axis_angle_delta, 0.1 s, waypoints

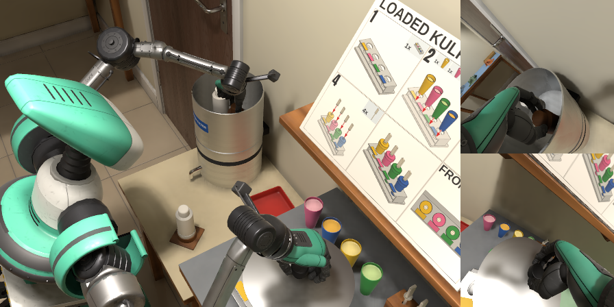R 456 -461 1024, 0 0 -100, 99 -16 0, 25, tips 15 26 124, 21 66 125, 4 66 125, -12 61 122, -28 63 109. L 636 130 895, 0 1 -100, -33 -94 -1, 28, tips 16 -24 125, 24 -67 125, 6 -68 125, -10 -43 56, -22 -42 51. Base. Camera 113 -866 1887, 31 61 -73, 88 -47 -2

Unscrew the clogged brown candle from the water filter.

right position: -0.1 0.1 0.2; rotation: -0.87 -0.49 -0.05 0.1; gripper: 1.0; thumb: 0.1 2.5 -0.8; index: -0.1 -1.2 -0.4; middle: 0.0 -1.1 -0.5; little: 0.0 0.0 0.0
left position: 0.0 0.0 0.0; rotation: -0.01 0.01 -1.00 28.0; gripper: 3.1; thumb: -0.2 0.1 -0.1; index: 0.0 -0.2 0.0; middle: 0.0 -0.2 0.0; ring: 0.0 0.0 0.0; little: 0.0 0.1 0.1
base: 0.1 0.0 0.0
